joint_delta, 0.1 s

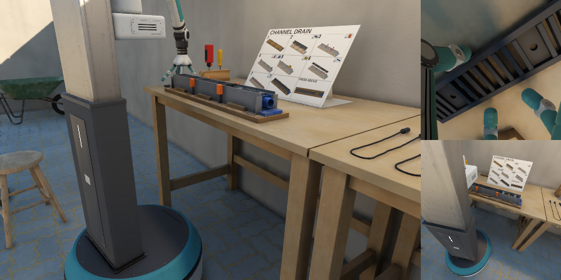R joints -31 57 91 0 33 130, 544 293 877, -1 0 -100, -16 -99 1, 76, tips 0 -46 147, 113 -37 129, 27 37 146, -27 37 147, -112 -37 129. Torso joints 823. Base. Camera -463 -1005 1100, 64 69 -34, 73 -69 -1

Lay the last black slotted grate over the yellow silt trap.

R500517493500488500501t500500500i500500500m500499500r500500500l500500500 B500500500
